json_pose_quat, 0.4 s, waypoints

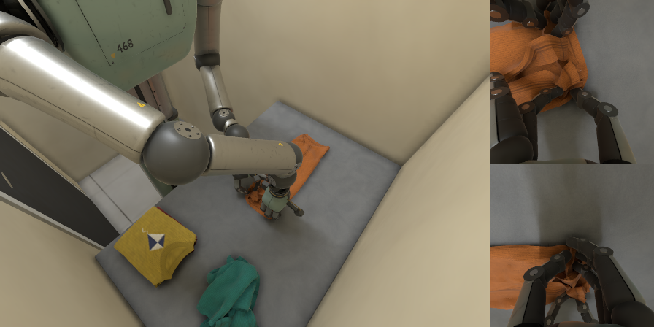R 460 72 22, -1 -1 -100, 1 -100 1, 5, tips 0 -10 146, 23 0 147, 0 12 147, -23 5 148. L 346 71 20, 32 -14 -94, -38 -93 0, 10, tips 0 6 145, 23 -100 131, 0 -21 146, -23 -103 129. Base. Camera 613 -236 785, -39 42 -82, 75 66 -2
{"right": {"position": [0.460, 0.072, 0.022], "rotation": [0.003, 1.000, 0.006, -0.004], "gripper": 0.005, "thumb": [0.000, -0.010, 0.146], "index": [0.023, 0.000, 0.147], "middle": [0.000, 0.012, 0.147], "ring": [-0.023, 0.005, 0.148]}, "left": {"position": [0.346, 0.071, 0.020], "rotation": [0.036, 0.965, -0.190, 0.175], "gripper": 0.010, "thumb": [0.000, 0.006, 0.145], "index": [0.023, -0.100, 0.131], "middle": [0.000, -0.021, 0.146], "ring": [-0.023, -0.103, 0.129]}, "base": [0.000, 0.000, 0.000]}

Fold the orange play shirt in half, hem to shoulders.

{"right": {"position": [0.460, 0.071, 0.018], "rotation": [0.003, 1.000, 0.005, -0.003], "gripper": 0.000, "thumb": [0.000, 0.004, 0.139], "index": [0.023, -0.006, 0.144], "middle": [0.000, 0.004, 0.144], "ring": [-0.023, -0.003, 0.144]}, "left": {"position": [0.345, 0.072, 0.016], "rotation": [0.036, 0.966, -0.189, 0.172], "gripper": 0.000, "thumb": [0.000, -0.007, 0.139], "index": [0.023, -0.094, 0.137], "middle": [0.000, -0.003, 0.140], "ring": [-0.023, -0.095, 0.135]}}
